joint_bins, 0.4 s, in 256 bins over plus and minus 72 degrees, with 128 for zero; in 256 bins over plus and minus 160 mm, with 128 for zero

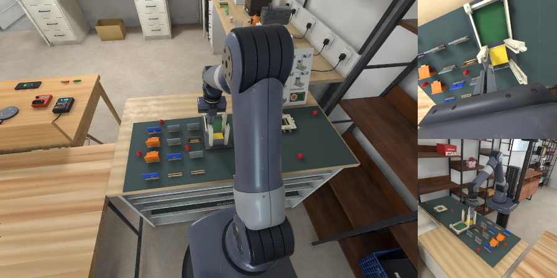R joints 1 39 83 3 57 4, 537 5 155, 1 5 -100, -12 -99 -5, 3. Torso joints 530. Base. Camera 13 137 747, 58 -14 -80, -23 -97 0

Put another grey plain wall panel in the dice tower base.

138 137 131 156 119 99 11 128 128 128 128
